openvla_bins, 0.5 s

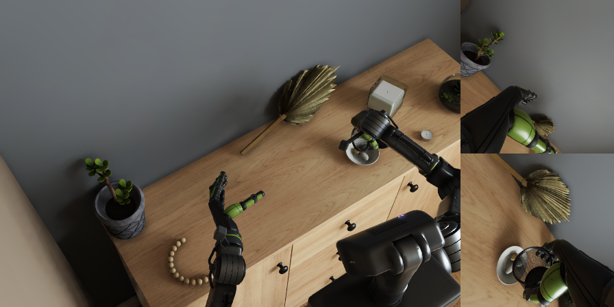R 432 -50 1792, 44 47 77, -39 -67 63, 72, tips 15 5 124, 21 92 125, 4 93 125, -12 89 122, -27 87 110. L 26 80 1418, 58 -69 42, 79 36 -50, 96, tips 15 12 123, 21 -106 124, 4 -106 125, -13 -107 122, -28 -104 102. Camera 2373, -3 -57 -82

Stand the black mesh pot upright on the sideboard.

97 141 116 115 80 183 152 128 128 128 128 128 128 128 128 128 128 128 128 128 128 128 128 128 128 128 128 128 255 128 128 128 128 128 128 128 128 128 128 128 128 128 128 128
